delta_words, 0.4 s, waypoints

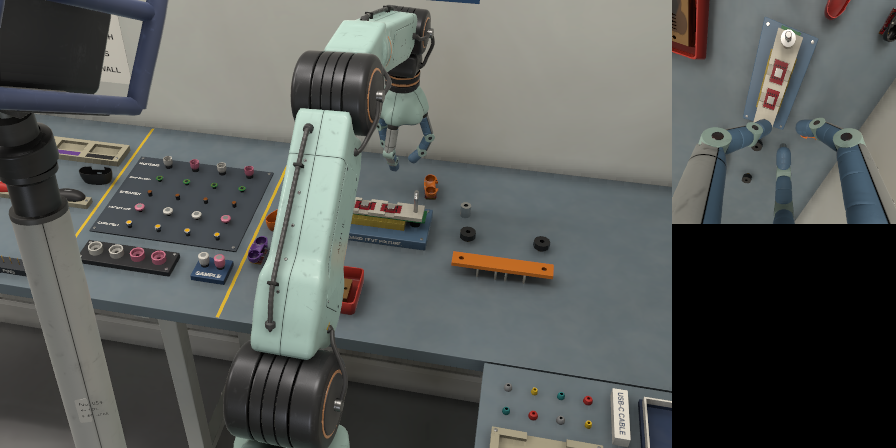R 97 852 1184, 0 100 -1, 41 1 91, 32, tips 0 -25 146, 21 12 146, -21 12 146. Base. Camera 1002, -1 65 76, 100 2 0

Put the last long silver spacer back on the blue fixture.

R right 117 down 51 away 8 cw 15 open 1t500500500i500500500m499501500 B500500500
